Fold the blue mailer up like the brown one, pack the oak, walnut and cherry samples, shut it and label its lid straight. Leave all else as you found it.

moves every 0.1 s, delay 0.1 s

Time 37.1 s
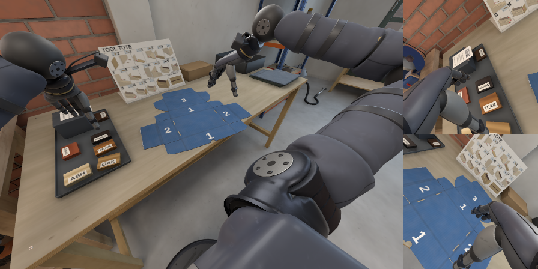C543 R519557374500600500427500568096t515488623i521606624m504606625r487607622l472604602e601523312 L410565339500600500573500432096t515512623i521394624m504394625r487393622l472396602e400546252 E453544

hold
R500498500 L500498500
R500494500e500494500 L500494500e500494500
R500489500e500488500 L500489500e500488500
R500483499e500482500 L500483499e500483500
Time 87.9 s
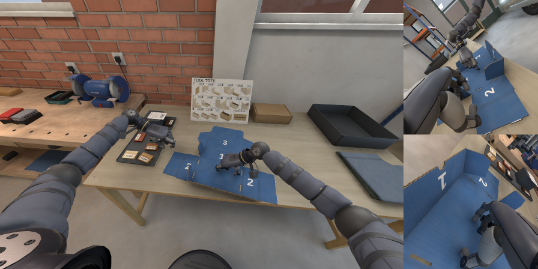C543 R532652343500600501404500526040t515510615i515585616m506543574r490540566l478539560e601602275 L457628362526596493407527524017t517476607i517430607m506457574r490460566l479461560e395591302 E511543

L498545502502500507500
L503549501
L505546501
Ri501497501 L505533500
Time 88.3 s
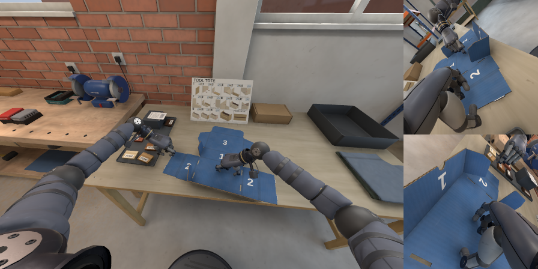C543 R532652343500600501404500526040t515510615i515585616m506543574r490540566l478539560e601602275 L455646362517598496405518524017t517476607i517430607m506457574r490460566l479461560e399597302 E511543

L502518500500500501500
L501510501
L501509502
L501506502
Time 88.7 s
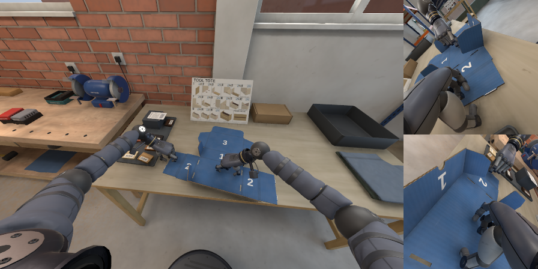C543 R532652343500600501404500526040t515510615i515584616m506543574r490540566l478539560e601602275 L456654362517599496405517524017t517476606i517430607m506457574r490460566l479461560e401599301 E511543

hold
Rt502505501
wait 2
L503504500
L506504500t499501501
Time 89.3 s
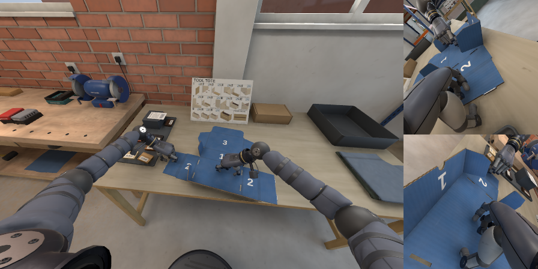C543 R532652343500600501404500526040t515510615i515584616m506543574r490540566l478539560e601602275 L456654362516599496404517524017t517475606i517430607m506457574r490460566l479461560e401599301 E511543

L507503499
L508503499
L508503499
L507503499t500500501
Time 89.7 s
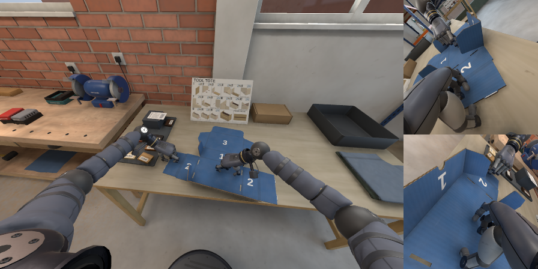C543 R532652343500600501404500526040t515510615i515584616m506543574r490540566l478539560e601602275 L459654361516599496404517524017t516476606i517430607m506457574r490460566l479461560e401599301 E511543

Rt502506501 L505499500
L504495500
L499494502t501499500
Ri500497501 L495497503t501498499
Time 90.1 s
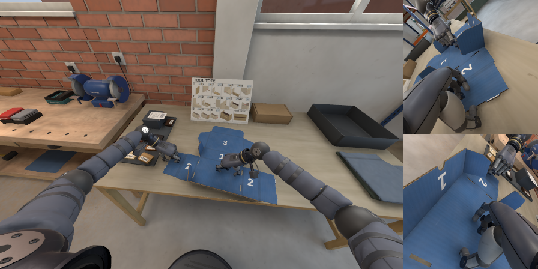C543 R532652342500600501404500526040t515510615i515584616m506543574r490540566l478539560e601602274 L460653361516599496404517524019t516478608i517430607m506457574r490460566l479461560e401599301 E511543

L494504503
L497509502
L501508501e501499501
L504504501
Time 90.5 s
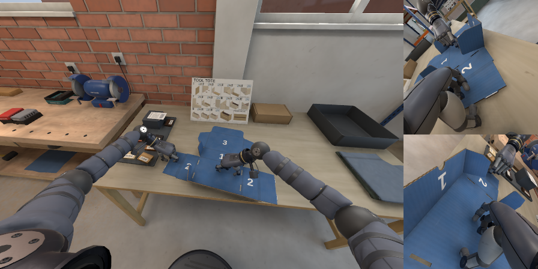C543 R532652343500600501403499526039t515510615i515584616m506543574r490540566l478539560e601602274 L458654361517598496405517524017t517476606i517430607m506457574r490460566l479461560e401599301 E511543

L506503500
L507502500499500499500
L505497500498500494500
L503491501497500489500
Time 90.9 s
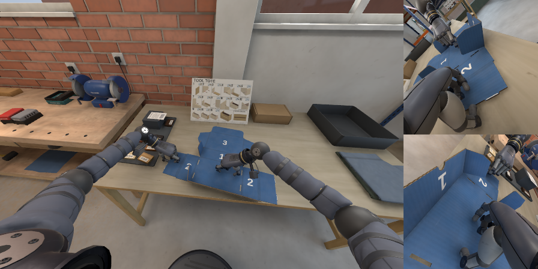C543 R532652343500600501404499526039t515510615i515584616m506543574r490540566l478539560e601602275 L460654361517598496405518524019t517477607i517430607m506457574r490460566l479461560e401599301 E511543

L502487501497500487500
L503485501497501486500t500497498
L504484500496501485500t500496498
L505484500495500485500
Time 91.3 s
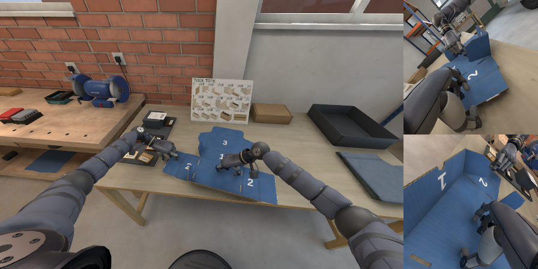C543 R532652343500600501404499526039t515510615i515584616m506543574r490540566l478539560e601602274 L460648361536593492410537523019t517478607i517430607m506457574r490460566l479461560e402600301 E511543

R502513498 L507484500496500486500t500495498
Ri501498501 L508483500496501486500
L511481499497501489500
L514481498498500493500
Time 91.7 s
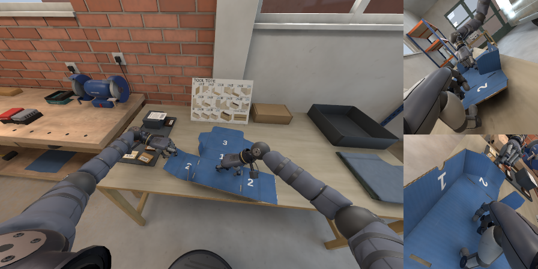C543 R532652343500600501404499526039t515510615i515584617m506543574r490540566l478539560e601602274 L463640360554583486419555521017t517476605i517430607m506457574r490460566l479461560e404602301 E511543

L517480497498500496500
R501513498 L517480496499500497500t500501501e495498498
L521481495
L525482494t500502501
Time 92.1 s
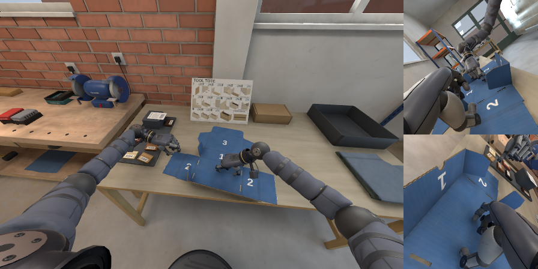C543 R532652343500600501404499526039t515510615i515585617m506543574r490540566l478539560e601602274 L469631358558580485423560520015t517474605i517430607m506457574r490460566l479461560e402601300 E511543

Ri500498500 L530485493
L533486493t500501501
L534488492
Rt501505501 L534490492
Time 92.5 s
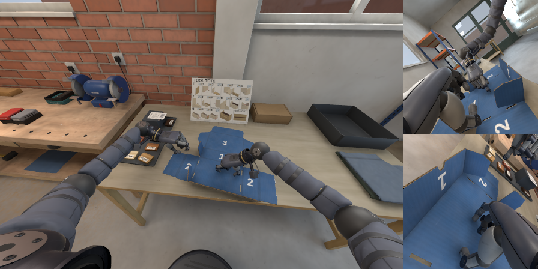C543 R532652343500600501404500526039t515510615i515585616m506543574r490540566l478539560e601602275 L483624354558580485423560520016t517475606i517430607m506457574r490460566l479461560e404603300 E511543

L534494492e508503504
Ri500497501 L535496492
L535499491
L532501492
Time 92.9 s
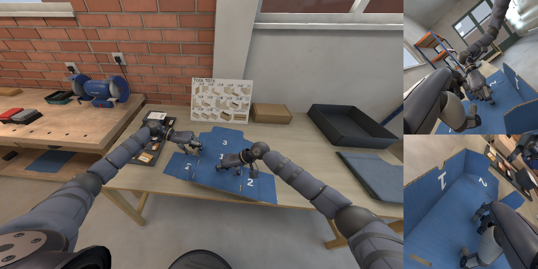C543 R532652343500600501404500526039t515510615i515584616m506543574r490540566l478539560e601602275 L497621350558580485423560520017t517475607i517430607m506457574r490460566l479461560e408605302 E511543

L509501499
L485499507
L471500511
L471502510
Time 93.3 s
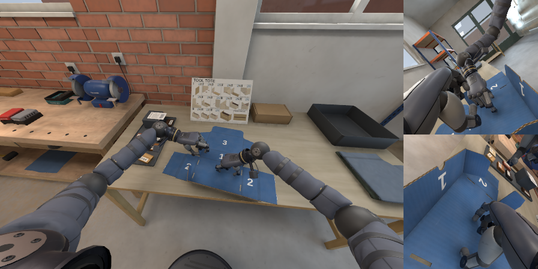C543 R532652343500600501403499526039t515510615i515584616m506543574r490540566l478539560e601602275 L498620350558580486423560520017t517475607i517430607m506457574r490460566l479461560e407604301 E511543

L472505510
L472506510e489493498
L466495512
L464484513
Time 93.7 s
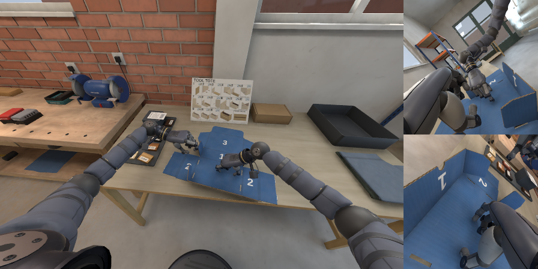C543 R532652343500600501404499526039t515510615i515584616m506543574r490540566l478539560e601602274 L486622353558580485423560520017t517475607i517430607m506457574r490460566l479461560e402601300 E511543

L476487509
L492496504
Ri501498501
hold
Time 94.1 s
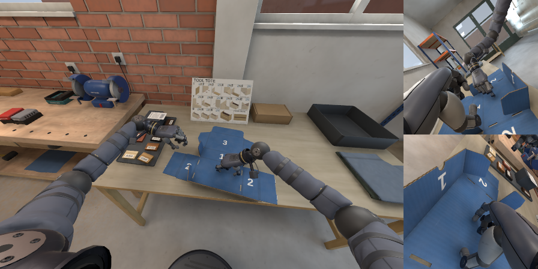C543 R532652343500600501404499526039t515510615i515584616m506543574r490540566l478539560e601602275 L477617356558580485423560520017t517475607i517430607m506457574r490460566l479461560e400599300 E511543

hold
L484498507500500503500
L468497511501500507500
Ri500498500 L466504512503500511500
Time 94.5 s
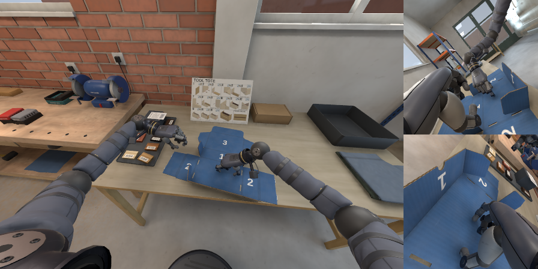C543 R532652343500600501404499526039t515510615i515584617m506543574r490540566l478539560e601602274 L473616357556582486421558520017t517475607i517430607m506457574r490460566l479461560e398596301 E511543

L475515509503500514500
L480520508503500516500
L481522508504500517500
L482525507504500517500
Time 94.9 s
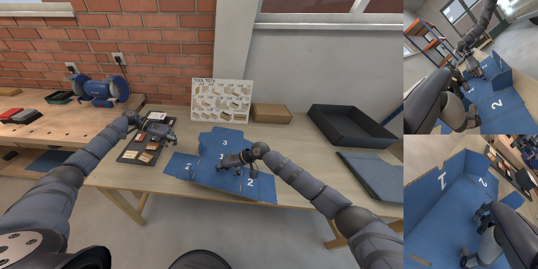C543 R532652343500600501404500526039t515510615i515584616m506543574r490540566l478539560e601602275 L461622360538592490411539523017t517475607i517430607m506457574r490460566l479461560e396592302 E511543

Rt502506501 L484529506504500516500e496494501
L490537505503500512500
L497545503502500507500
Ri501498501 L503549501501500503500
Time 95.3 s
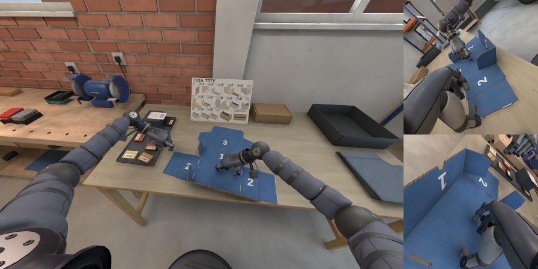C543 R532652343500600501404500526039t515510615i515584616m506543574r490540566l478539560e601602275 L455636362519598495405519524017t517475607i517430607m506457574r490460566l479461560e397593302 E511543

L505546500
L505533500
L502518501
L501510502
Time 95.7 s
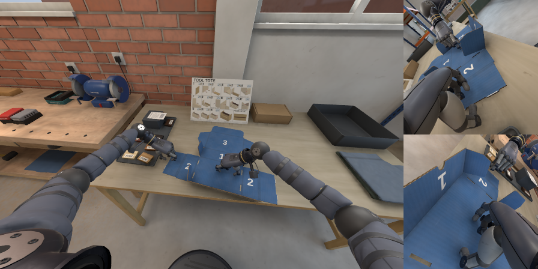C543 R532652343500600501404500526039t515510615i515584616m506543574r490540566l478539560e601602274 L456652362517598496405518525017t517475607i517430607m506457574r490460566l479461560e400598301 E511543

Rt501506501 L501509501
L501506501
hold
hold
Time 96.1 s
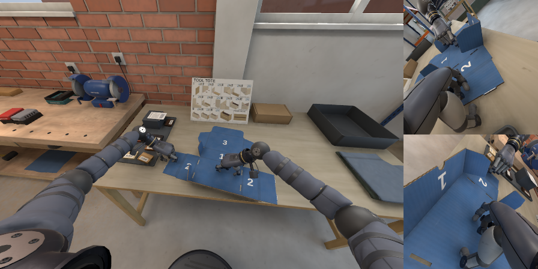C543 R532652343500600501404499526039t515510615i515585616m506543574r490540566l478539560e601602275 L456654362517598497405517524016t517475606i517430607m506457574r490460566l479461560e401599301 E511543

Ri500498502 L503504500
L506504500499500500500
L508504499t500501501
Ri500498501 L508503499
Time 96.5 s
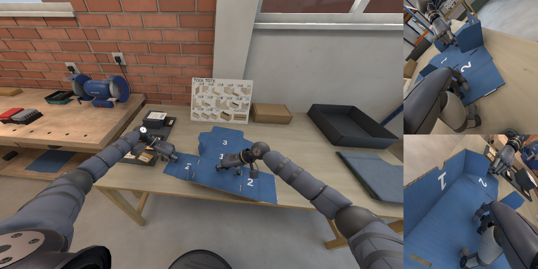C543 R532652343499600502404499526039t515510615i515584617m506543574r490540566l478539560e601602275 L458654362517599496404517524016t517475606i517430607m506457574r490460566l479461560e401599301 E511543

L507503499
L507503499t501501501
L505499500
L504495500
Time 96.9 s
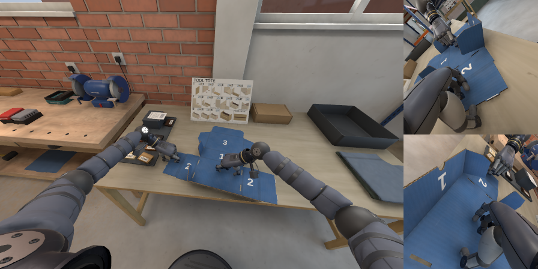C543 R532652343499600501404499526039t515510615i515584617m506543574r490540566l478539560e601602274 L460654361516599496404517524019t517477607i517430607m506457574r490460566l479461560e402599301 E511543

L499495501e497496501
L495497503e497495501
L494504503t500498498e499498501
Ri501499500 L497509503t500499499
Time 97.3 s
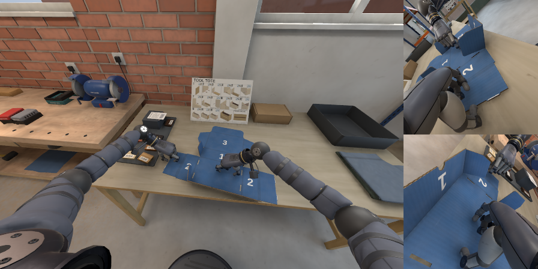C543 R532652343499600501403499526039t515510615i515584617m506543574r490540566l478539560e601602275 L458653361517598496405517524018t517476607i517430607m506457574r490460566l479461560e400598301 E511543

L501509502
Rt501505500 L504504501
L507503499
L507502499
